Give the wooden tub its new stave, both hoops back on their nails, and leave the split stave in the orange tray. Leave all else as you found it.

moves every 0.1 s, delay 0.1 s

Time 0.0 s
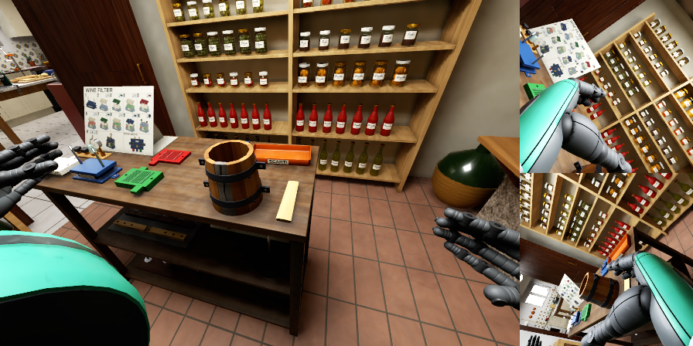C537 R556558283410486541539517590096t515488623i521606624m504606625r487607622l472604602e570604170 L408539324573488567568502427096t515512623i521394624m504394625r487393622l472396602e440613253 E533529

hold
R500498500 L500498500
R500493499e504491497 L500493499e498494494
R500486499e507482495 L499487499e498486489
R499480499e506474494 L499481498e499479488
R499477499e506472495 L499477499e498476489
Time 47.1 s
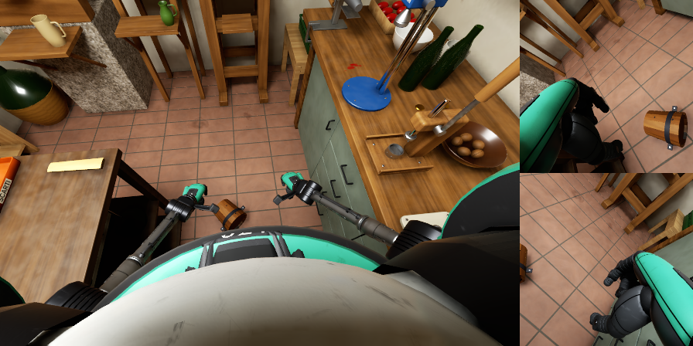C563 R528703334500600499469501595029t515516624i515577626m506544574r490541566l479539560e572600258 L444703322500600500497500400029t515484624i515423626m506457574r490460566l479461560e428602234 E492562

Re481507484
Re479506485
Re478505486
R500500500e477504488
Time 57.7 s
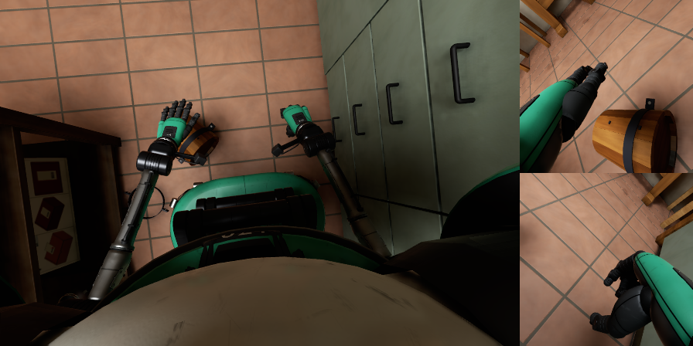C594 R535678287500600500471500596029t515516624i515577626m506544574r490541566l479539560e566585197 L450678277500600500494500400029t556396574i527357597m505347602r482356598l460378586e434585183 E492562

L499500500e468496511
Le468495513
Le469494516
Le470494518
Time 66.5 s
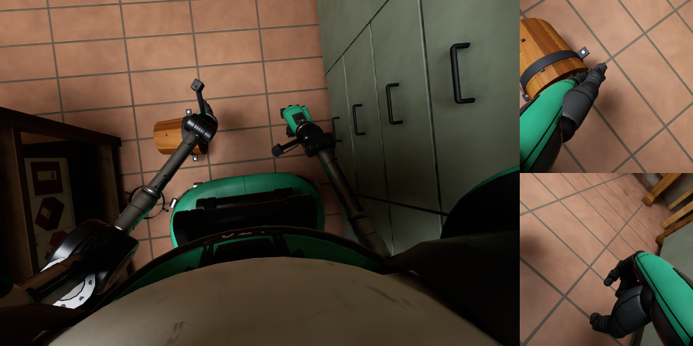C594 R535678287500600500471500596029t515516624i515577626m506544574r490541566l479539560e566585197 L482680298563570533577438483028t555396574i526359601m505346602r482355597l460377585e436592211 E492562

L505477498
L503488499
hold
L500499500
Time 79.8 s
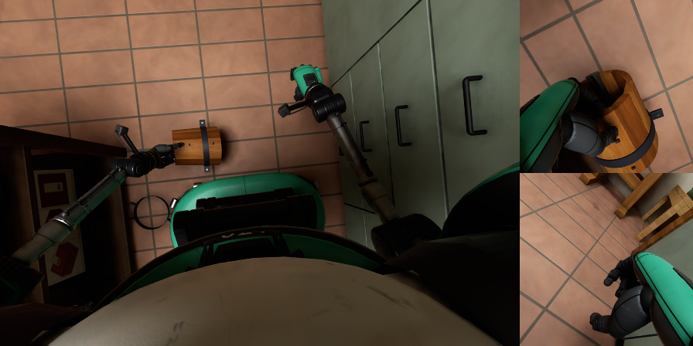C594 R540668316499599513479487597029t515516624i515577626m506544574r490541566l479539560e572589213 L441694270574556538559419504001t517464623i516440625m507455563r490457556l478458551e406580204 E492562

L508496501t500489497
Lt500488496i502514495
hold
hold
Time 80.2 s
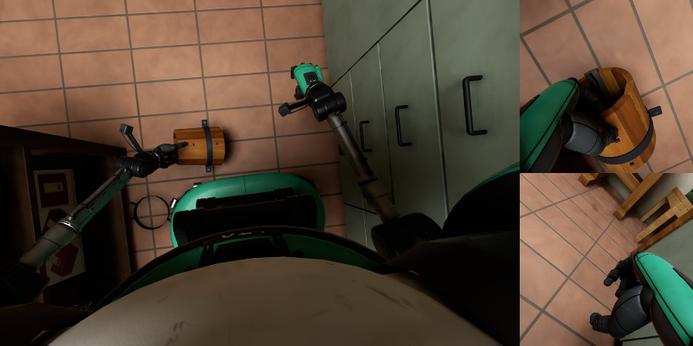C594 R540667317499599514479486597029t515516624i515577626m506544574r490541566l479539560e573589214 L444693270573557538560420504001t516465623i516441625m507455563r490457556l478458551e408581201 E492562

Le499500502
L501500501e493497508
Le487494514
L500500501e485493517
Le486493517
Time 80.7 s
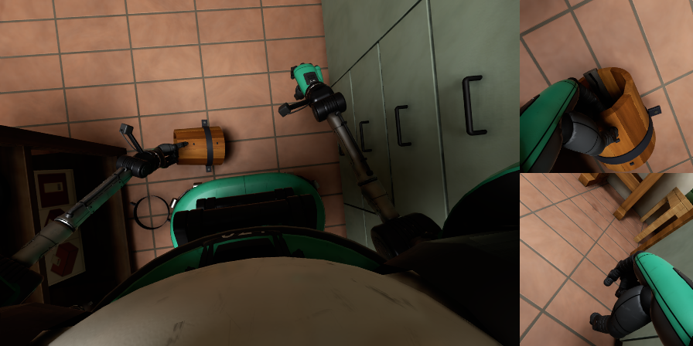C594 R540667317499599514479486597029t515516624i515577626m506544574r490541566l479539560e572589214 L444693271573557538560420504001t516465623i516441625m507455563r490457556l478458551e405580204 E492562

Le488493517
L500499500e490493517
Le491493517
Le493495515
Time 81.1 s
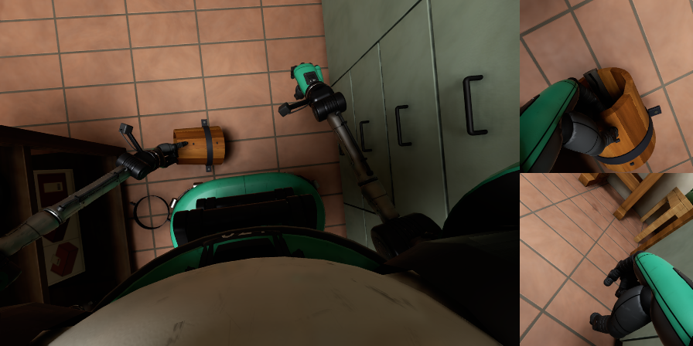C594 R540667317499599514479486597029t515516624i515577626m506544574r490541566l479539560e573589213 L444693271573557538560420504001t516465623i516441625m507455563r490457556l478458551e400577211 E492562

L502499500500500501500
L506497501500501501500
L512496501499501501500
L515495502498502502500
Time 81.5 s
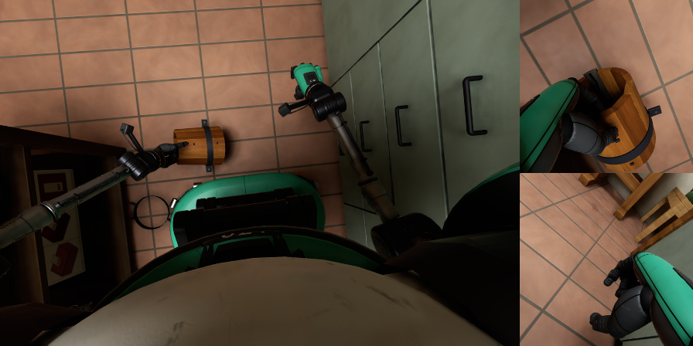C594 R540667317499599514479486597029t515516624i515577626m506544574r490541566l479539560e573589213 L445693271573557537560420504001t516464623i516441625m507455563r490457556l478458551e399576214 E492562

L519494502498502502500e503502502
L519495502498502503500e504503503
L520496502498502503500
L519497502498502502500
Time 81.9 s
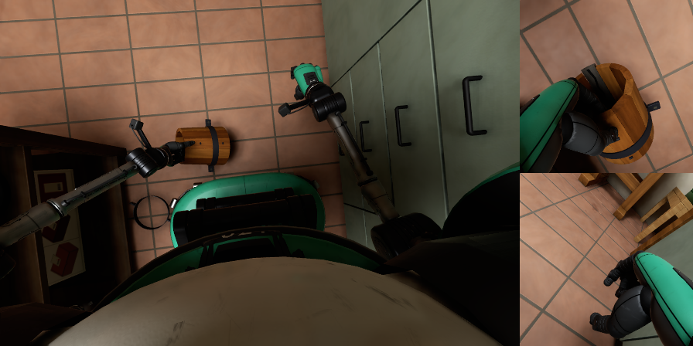C594 R540667317499599514479486597029t515516624i515577626m506544574r490541566l479539560e573589214 L452691271572560534563422505001t516465623i516442625m507455563r490457556l478458551e400577215 E492562

L520497502498503502500
L519497502498503502500
L520498502498502503500
L519499502498502503500
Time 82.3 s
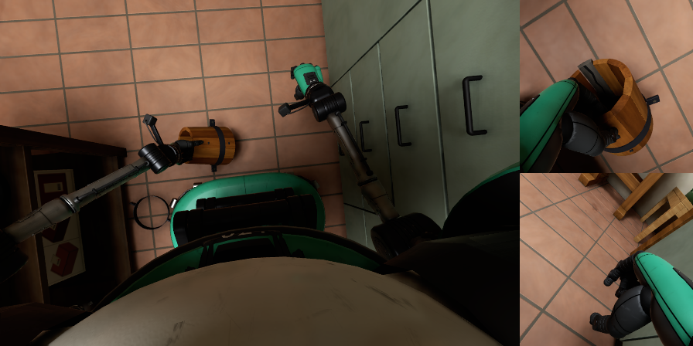C594 R540667317499599514479486597029t515516624i515577626m506544574r490541566l479539560e573589214 L460689272571564529566425505001t516465623i516442624m507455563r490457556l478458551e403579216 E492562

L520499502498502503500
L519500502498502504500
L519501502498502504500e513507507
L519501502498502504500e513507509
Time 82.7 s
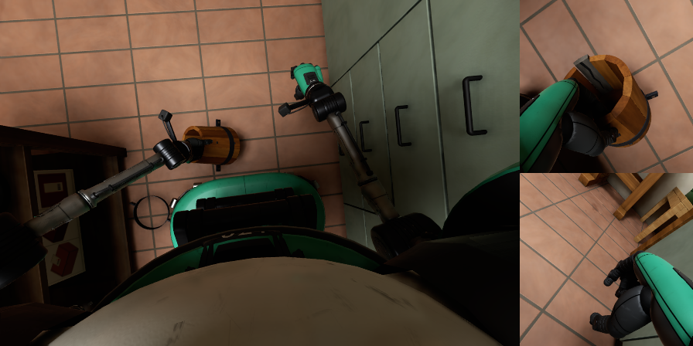C594 R540667317499599514479486597029t515516624i515577626m506544574r490541566l479539560e573589214 L467689273569568525569428505001t516465624i516443624m507455563r490457556l478458551e408582217 E492562

L519502502498502504500t501486495i502511496
L520502501498502505500
L518503501498502505500
L517503501498501505500
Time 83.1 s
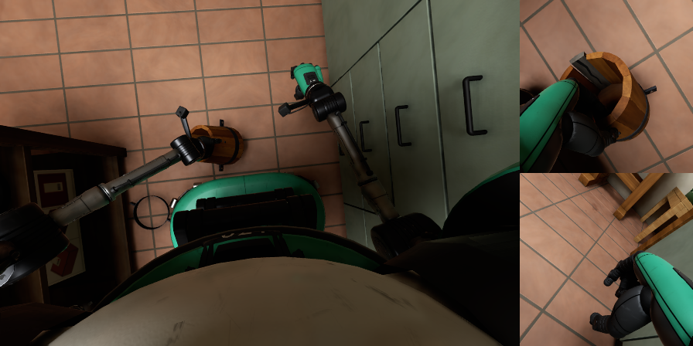C594 R540667317499599514479486597029t515516624i515577626m506544574r490541566l479539560e573589213 L475690273565573521574433505002t516466624i516443624m507455563r490457556l478458551e414585220 E492562

L515503502498501504500
L514503502498501504500
L512503502499501504500
L511503501499501503500
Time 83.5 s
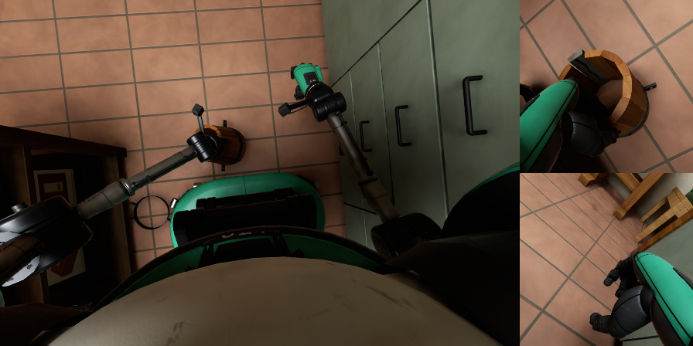C594 R540667317499599514479486597029t515516624i515577626m506544574r490541566l479539560e573589214 L481692274560578518578438506002t516466624i516443624m507455563r490457556l478458551e421588223 E492562

L511503500499500503500
L511503500499500503500
L511503501500500503500e513502508
L511503501500501503500
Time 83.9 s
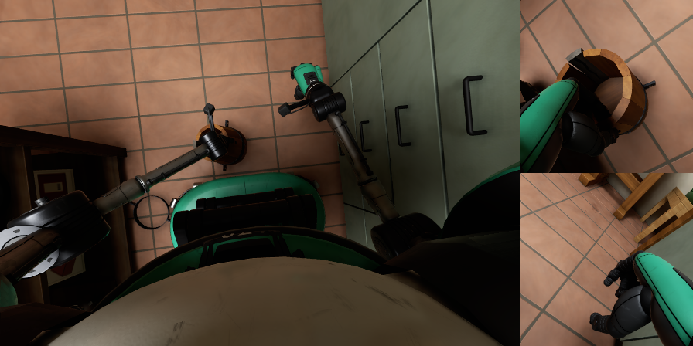C594 R540667317499599514479486597029t515516624i515577626m506544574r490541566l479539560e573589214 L486694274557581517581442506002t516466624i516443624m507455563r490457556l478458551e427590224 E492562

L511503501500501503500
L511504501499500503500
L510505501499500503500
L510505501500500503500
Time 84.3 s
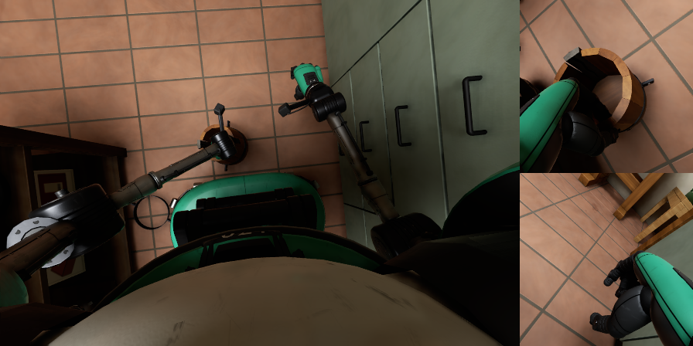C594 R540667317499599514479486597029t515516624i515577626m506544574r490541566l479539560e572589214 L490696274553583516584446506002t516466624i516443624m507455563r490457556l478458551e433591227 E492562

L510504501500500503500t502485495
L510504501500500503500
L510505501500500503500
L510505501500500503500
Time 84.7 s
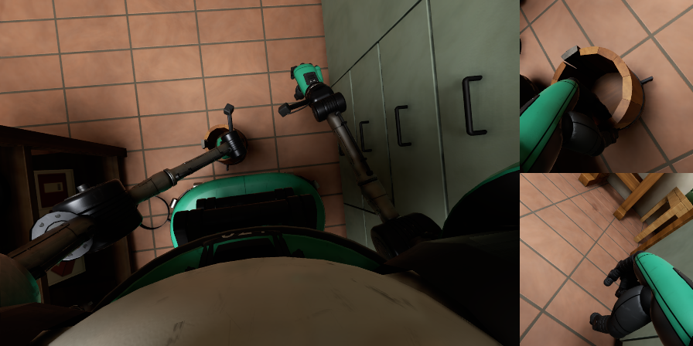C594 R540667317499599514479486597029t515516624i515577626m506544574r490541566l479539560e572589214 L494698274549586516586450506002t516466624i516442625m507455563r490457556l478458551e441591229 E492562

L510505501500500503500
L509505500500500503500
L509506500500500503500
L508505500500500503500e520496510
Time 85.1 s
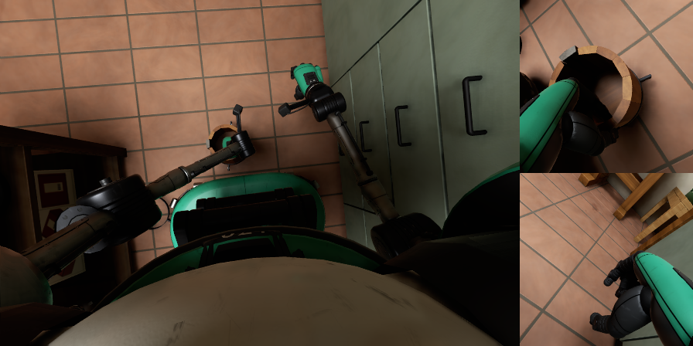C594 R540667317499599514479486597029t515516624i515577626m506544574r490541566l479539560e572589214 L498701275545588516588454506002t516466624i516442625m507455563r490457556l478458551e450591232 E492562

L506503500e514496510
L504501501500500501500e508497507
Le506499504
hold
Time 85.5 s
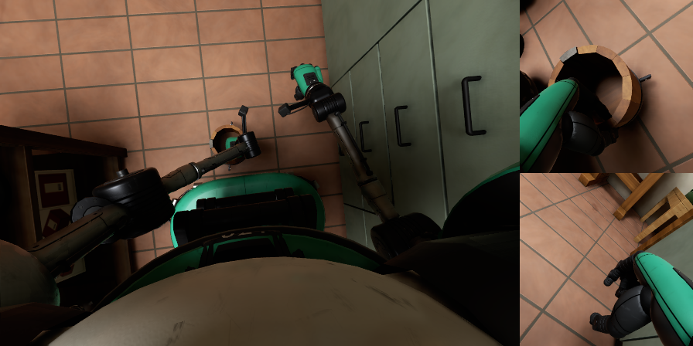C594 R540668317499599514479486597029t515516624i515577626m506544574r490541566l479539560e572589214 L500703275541590516590457506002t516466624i516442625m507455563r490457556l478458551e455589235 E492562

L503501500
hold
Rt500501500i500498500 L503502500t502487496i501510497
Rt500502500i500497500 Lt501494499i501505499
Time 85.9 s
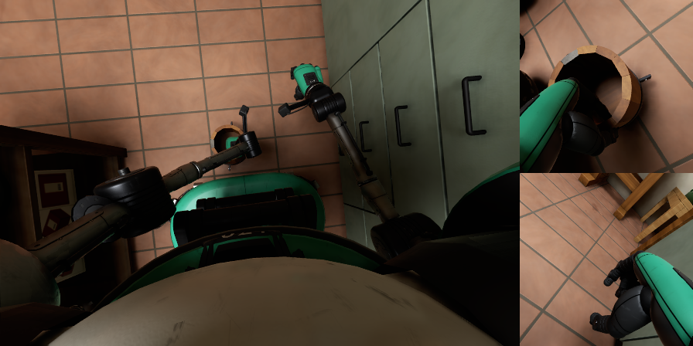C594 R540668317499599514479486597029t515516624i515577626m506544574r490541566l479539560e572589214 L500703275541590516590458507002t516466624i516442625m507455563r490457556l478458551e455589235 E492562

Rt501511499i501488498m500500499r500500499l500501498 Lt500501500i500499500
Rt500502500i500499500m500500501r500499500l501500500
Lt500502500i500500499
Rm500500501r500500501l500500501 L502500500t500503500i500500499
